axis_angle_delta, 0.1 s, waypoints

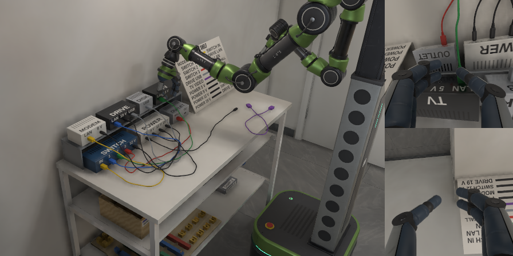R 497 -276 970, 44 0 -90, -1 100 0, 25, tips 0 -21 146, 12 20 146, -12 21 147. L 662 330 933, 0 -16 -99, 25 96 -15, 24, tips 0 21 146, 12 -21 147, -12 -20 147. Base. Camera -380 1650 1764, 49 -71 -51, -81 -58 3

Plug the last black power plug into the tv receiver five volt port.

right position: 0.0 0.0 0.0; rotation: 0.26 0.93 0.26 0.5; gripper: 2.5; thumb: 0.0 0.0 0.0; index: 0.0 0.1 0.0; middle: 0.0 0.0 0.0
left position: -5.8 -9.1 -2.0; rotation: 0.02 -0.10 -0.99 22.9; gripper: 0.7; thumb: 0.0 -1.2 -0.4; index: 0.0 0.9 -0.2; middle: 0.0 0.9 -0.3
base: 0.0 0.0 0.0
